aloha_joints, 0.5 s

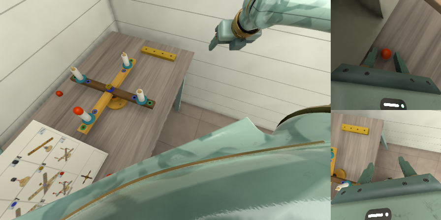R joints 79 83 -76 134 90 -98 -77, 412 -380 317, 47 -17 -86, -35 -94 -1, 68. L joints 62 63 -106 76 106 -88 21, 285 517 17, -46 21 -86, 42 91 1, 46. Torso joints 421. Base. Camera 99 -25 638, 43 -18 -89, -39 -92 0
[1.084, 1.094, -1.850, 1.326, 1.857, -1.538, 0.372, 0.42, 1.382, 1.452, -1.321, 2.338, 1.566, -1.702, -1.351, 0.62, 0.421, 0.000, 0.000, 0.000]

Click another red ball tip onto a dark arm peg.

[1.096, 1.106, -1.850, 1.351, 1.851, -1.553, 0.375, 0.00, 1.382, 1.452, -1.321, 2.338, 1.566, -1.701, -1.351, 0.62, 0.421, 0.000, 0.000, 0.000]
